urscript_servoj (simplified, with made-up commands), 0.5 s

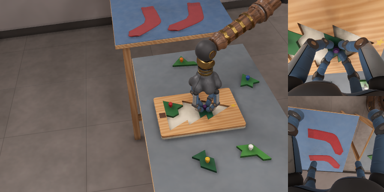R joints 60 61 -84 87 61 -94 -66, 709 -428 331, 0 0 -100, 0 100 0, 195, tips 0 -110 179, 109 0 179, 0 109 179, -109 0 179. L joints -56 37 123 97 -30 -78 10, 437 398 40, 1 -2 -100, -24 -97 1, 24, tips 0 22 178, 21 0 178, 0 -21 178, -22 0 179. Torso joints 646. Base. Camera -89 1566 1145, 45 -63 -63, -85 -53 -8
right: servoj([1.0500, 1.0646, -1.4648, 1.5128, 1.0578, -1.6336, -1.1521])
right: rq_move(0)
right: set_thumb([0.000, -0.110, 0.179])
right: set_index([0.109, 0.000, 0.179])
right: set_middle([0.000, 0.109, 0.179])
right: set_ring([-0.109, 0.000, 0.179])
left: servoj([-0.9793, 0.6374, 2.1512, 1.6928, -0.5156, -1.3536, 0.1805])
left: rq_move(224)
left: set_thumb([0.000, 0.022, 0.178])
left: set_index([0.021, 0.000, 0.178])
left: set_middle([0.000, -0.021, 0.178])
left: set_ring([-0.022, 0.000, 0.179])
set_torso([0.646])
set_base([0.000, 0.000, 0.0000])

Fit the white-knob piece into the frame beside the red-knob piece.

left: servoj([-0.9884, 0.6458, 2.1487, 1.7338, -0.5209, -1.3851, 0.1641])
left: rq_move(210)
left: set_thumb([0.000, 0.027, 0.179])
left: set_index([0.028, 0.000, 0.179])
left: set_middle([0.000, -0.027, 0.178])
left: set_ring([-0.027, 0.000, 0.179])
set_base([0.000, 0.000, 0.0001])
